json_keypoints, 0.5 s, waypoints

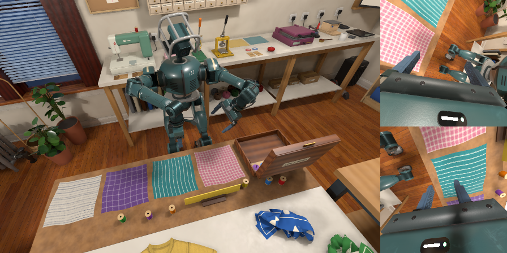R 572 -90 184, 0 0 -100, 100 0 0, 49. L 515 132 221, -19 -56 -81, -89 -24 37, 110. Base. Camera 1184 -101 864, -72 8 -69, 17 98 -6
{"right": {"points": [571.6, -90.1, 304.2, 537.0, -89.7, 184.2, 606.4, -90.0, 184.2]}, "left": {"points": [537.2, 198.7, 318.2, 456.8, 115.7, 245.5, 573.1, 147.4, 196.9]}, "base": [0.0, 0.0, 0.000]}

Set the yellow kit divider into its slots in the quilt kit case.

{"right": {"points": [571.7, -90.1, 304.8, 537.1, -89.7, 184.7, 606.5, -89.9, 184.8]}, "left": {"points": [565.1, 105.5, 302.4, 492.2, 84.4, 189.0, 621.5, 93.3, 178.7]}}
